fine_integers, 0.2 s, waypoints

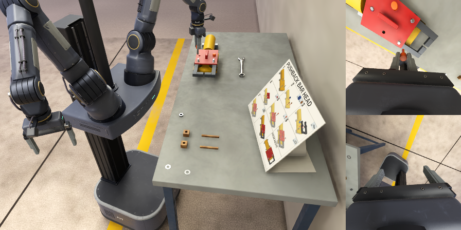R 98 -451 1074, 0 0 -100, -76 -65 0, 110. L 238 495 1002, 0 0 -100, 68 -73 0, 18. Base. Camera 750 -823 1712, -36 67 -65, 90 42 -7
9755,-45053,107444,-28503,13195,-1,11000,23843,49537,100203,29194,11491,-6,1821,0,0,0

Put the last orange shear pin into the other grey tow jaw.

9760,-45071,107439,-28509,13199,-10,11000,22406,55046,100165,28020,14114,-6,37,-2,2,0
